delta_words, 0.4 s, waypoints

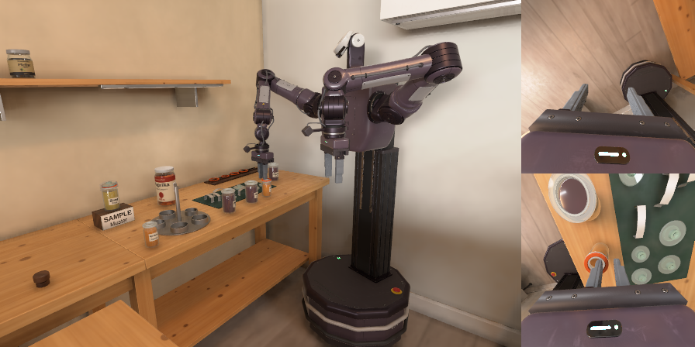R -1 398 1492, 0 100 0, -66 0 75, 20. L 217 261 958, 1 100 0, -17 0 99, 73. Base. Camera 494, -1 25 97, 100 3 0

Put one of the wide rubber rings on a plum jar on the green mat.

R right 3 up 24 away 42 cw 6 L near 1 tipaway 0 B500500500
